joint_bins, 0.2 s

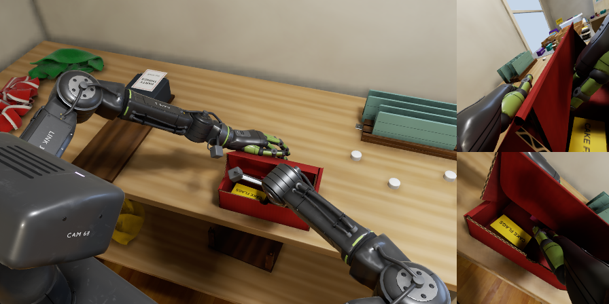R joints 87 32 -95 101 64 -67 62, 504 -61 833, -18 1 -98, 95 25 -17, 31, tips 55 104 74, 27 144 96, 5 156 98, -18 143 100, -40 123 85. L joints 103 23 -135 77 33 8 91, 623 30 850, 11 -38 -92, -73 59 -33, 0, tips 54 -104 74, 20 -106 124, 4 -120 123, -14 -119 118, -34 -108 100. Torso joints 335. Base. Camera -11 -296 1618, 58 41 -71, 56 -83 -2

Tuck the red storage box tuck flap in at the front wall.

128 125 128 128 127 126 131 75 128 128 128 128 128 128 126 127 130 128 128 128 128 128 128 128 128 128 128 128 128 128 1 128 128 128 128 128 128 128 128 128 128 128 128 128 128 128 128 128 128 128
